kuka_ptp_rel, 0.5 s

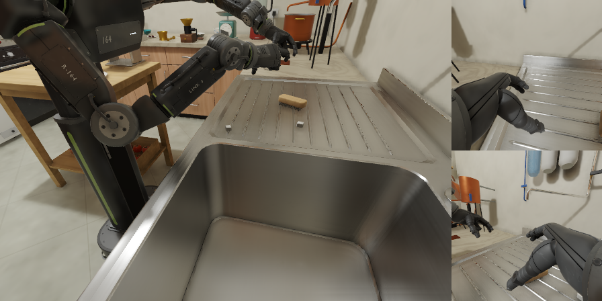R joints 32 10 -37 102 39 -45 34, 547 96 1036, 9 76 -64, 88 24 41, 81, tips 13 -11 103, 20 89 104, 5 90 105, -8 34 56, -18 33 50. L joints 105 73 -122 103 56 -26 98, 589 332 1022, 32 -56 -77, -87 -50 0, 71, tips 13 2 104, 20 -81 105, 6 -80 106, -8 -34 55, -18 -33 50. Torso joints 766. Camera 592 -592 1203, -21 78 -58, 97 25 -2

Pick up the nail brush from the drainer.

R: PTP_REL {A1 24.79, A2 -5.72, A3 -30.94, A4 -12.62, A5 -7.00, A6 -9.93, A7 -5.83}
L: PTP_REL {A1 -0.04, A2 -0.04, A3 0.05, A4 0.09, A5 -0.25, A6 -0.09, A7 0.24}
L: GRIP(70.8)
